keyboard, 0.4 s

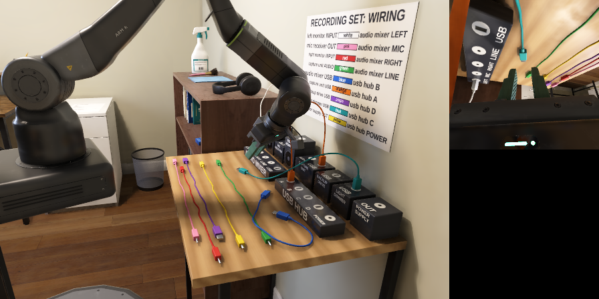R 85 315 852, -38 81 44, -72 4 -69, 23. Base. Camera 1153, 0 34 94, 100 0 0

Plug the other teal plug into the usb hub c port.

> d2 f9 w1 e2 j2
